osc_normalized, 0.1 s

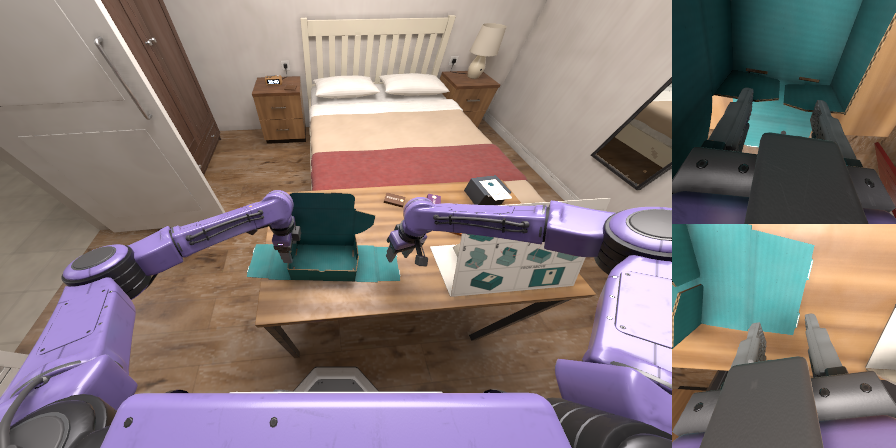R 489 -198 88, 5 5 -100, 32 -95 -3, 45. L 512 153 81, 0 1 -100, -100 5 0, 65. Base. Head 0 52. Camera 122 1 716, 62 0 -79, 0 -100 0

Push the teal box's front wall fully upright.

[0.010, -0.088, -0.061, -0.013, 0.020, -0.153, 0.04, 0.000, 0.000, 0.000, 0.000, 0.000, 0.000, -0.39, 0.000, 0.000, 0.000, 0.000, 0.000]
